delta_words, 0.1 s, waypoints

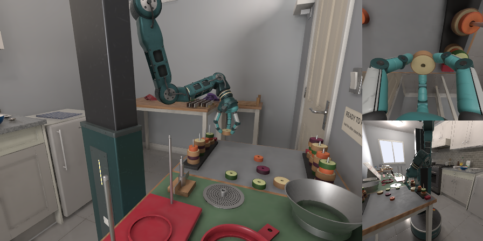R 219 277 891, 1 100 0, -59 1 81, 43, tips 0 -30 152, 26 15 152, -26 15 152. Base. Camera 1231, 0 25 97, 100 2 0

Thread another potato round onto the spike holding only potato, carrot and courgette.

R left 50 up 50 away 30 ccw 7 close 14t500524490i472484485m528484485 B500500500
